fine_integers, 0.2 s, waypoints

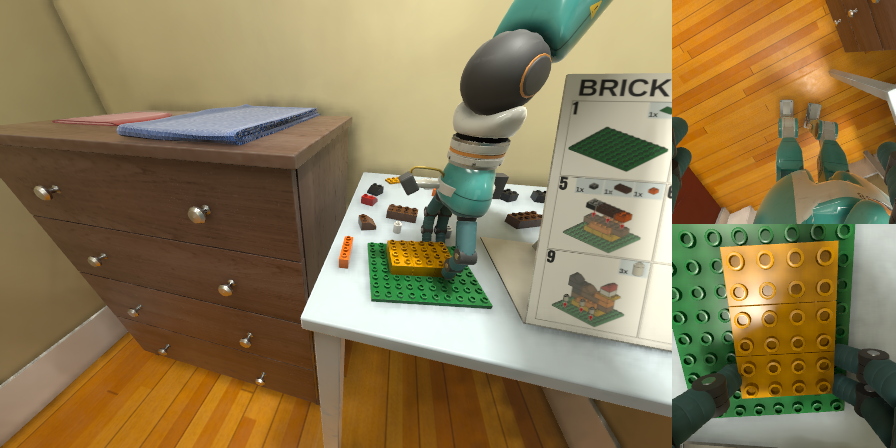R 242 -377 27, 1 -1 -100, 64 -77 2, 57, tips 0 -36 144, 12 38 146, -12 38 146. L 348 132 389, 0 0 -100, 0 -100 0, 126, tips 0 75 145, 12 -74 147, -12 -74 147. Base. Head -46 32. Camera 170 -64 256, 59 -61 -53, -72 -70 0
24155,-37701,2747,29378,10614,117,5704,0,-3571,14430,1151,3841,14630,-1151,3844,14606,34782,13190,38929,-31392,-2,-4,12610,0,7515,14544,1152,-7405,14655,-1151,-7405,14655,0,0,0,-7994,5608

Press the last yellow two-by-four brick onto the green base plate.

24150,-37711,2710,29393,10641,107,4291,0,-2675,14231,1151,3137,14533,-1151,3140,14510,34800,13178,38920,-31390,-3,3,12610,0,7515,14544,1152,-7405,14655,-1151,-7405,14655,10,1,2,-7972,5610
